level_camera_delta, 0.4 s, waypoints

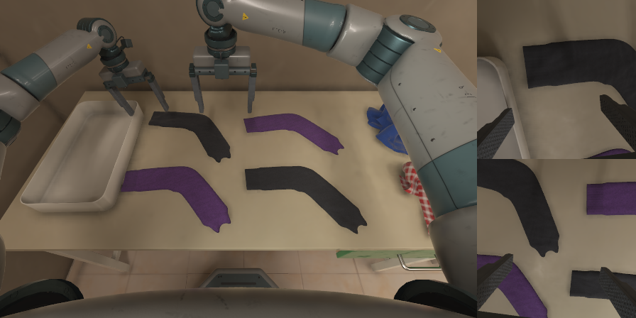R -37 409 466, 0 100 0, 100 0 0, 128. L -329 518 579, 18 98 -4, 98 -18 -1, 128. Base. Head 0 55. Camera 1423, 0 82 57, 100 0 0

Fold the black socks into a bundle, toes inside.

R500500500 L512464544504506520500 B500500500 E501500
